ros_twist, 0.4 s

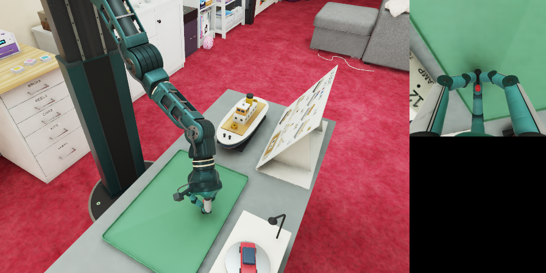R 608 -30 821, 0 0 -100, -86 51 0, 8, tips 0 -12 150, 11 7 150, -10 6 150. Base. Camera 963 -355 1516, -56 51 -66, 67 74 1

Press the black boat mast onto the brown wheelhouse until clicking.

twist: {linear: {x: -0.001, y: 0.000, z: -0.008}, angular: {x: 0.00, y: 0.00, z: 0.00}}
gripper: {position: 0.014}
thumb: {thumb_x: 0.000, thumb_y: -0.007, thumb_z: 0.006}
index: {index_x: 0.004, index_y: 0.003, index_z: 0.006}
middle: {middle_x: -0.008, middle_y: 0.006, middle_z: 0.008}
cmd_vel: {linear: {x: 0.000, y: 0.000}, angular: {z: 0.000}}
